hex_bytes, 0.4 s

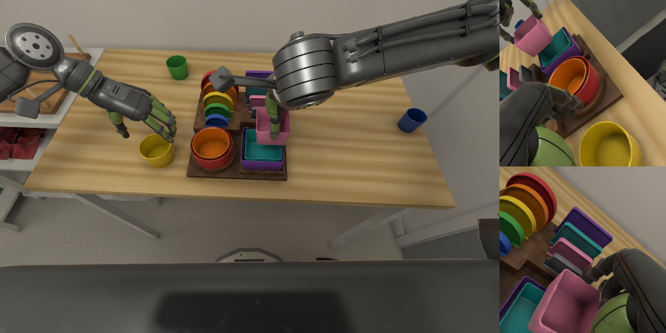R 52 362 321, 0 100 1, 4 -1 100, 45, tips 15 8 125, 15 91 126, 6 44 63, -10 42 56, -22 41 51. L -241 411 313, 1 100 0, -100 1 8, 93, tips 15 7 124, 21 -102 125, 4 -101 125, -12 -102 121, -28 -101 104. Base. Head -1 61. Camera 509, 0 87 49, 100 0 0

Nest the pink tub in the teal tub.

8AC7528377F17F8819AF880080080080080080080080080080080080080080080080280380080080080007E800800800800800800800800800800800800800800800800800800800800
